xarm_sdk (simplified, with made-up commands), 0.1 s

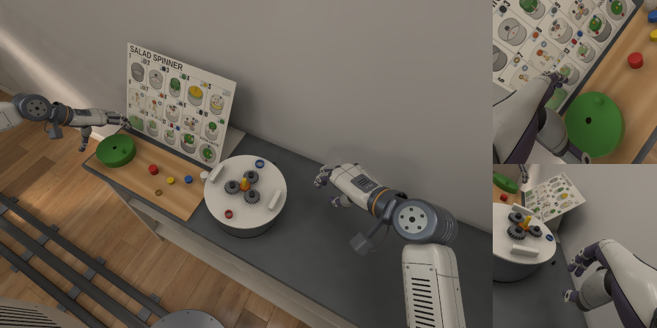R 580 -207 198, 17 30 -94, 47 81 35, 27, tips 15 26 124, 24 68 126, 6 68 125, -9 40 66, -21 39 60. L 488 484 89, 0 0 -100, -91 42 0, 96, tips 15 33 110, 21 -125 111, 4 -126 112, -12 -127 108, -30 -122 87. Base. Camera 241 -194 753, 47 29 -83, 49 -87 -2
right.set_servo_cartesian([579.7, -207.2, 197.9, 159.8, 0.0, 149.8])
right.set_gripper_position(236)
right.move_thumb(14.7, 26.0, 124.4)
right.move_index(23.9, 67.7, 125.5)
right.move_middle(6.3, 67.5, 125.3)
right.move_ring(-9.5, 40.1, 65.6)
right.move_little(-21.2, 38.8, 59.6)
left.set_servo_cartesian([487.6, 484.1, 89.1, 179.9, -0.2, -114.6])
left.set_gripper_position(850)
left.move_thumb(15.3, 32.7, 110.3)
left.move_index(21.0, -125.3, 111.2)
left.move_middle(3.7, -126.0, 112.0)
left.move_ring(-12.1, -127.1, 107.7)
left.move_little(-29.8, -122.3, 86.8)
base.move(0.0, 0.0, 0.0)

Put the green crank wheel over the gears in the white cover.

right.set_servo_cartesian([579.8, -207.2, 197.8, 159.8, 0.0, 149.8])
right.set_gripper_position(233)
right.move_thumb(14.9, 25.4, 124.4)
right.move_index(23.9, 67.9, 125.6)
right.move_middle(6.3, 67.9, 125.6)
right.move_ring(-9.5, 40.2, 65.7)
right.move_little(-21.0, 38.8, 59.6)
left.set_servo_cartesian([488.6, 482.1, 68.2, 179.8, -0.2, -114.6])
left.move_thumb(15.4, 32.5, 110.6)
left.move_index(21.1, -125.9, 111.0)
left.move_middle(3.7, -126.5, 111.5)
left.move_ring(-12.2, -127.1, 107.7)
left.move_little(-29.8, -122.3, 86.3)
base.move(0.0, -0.1, 0.0)
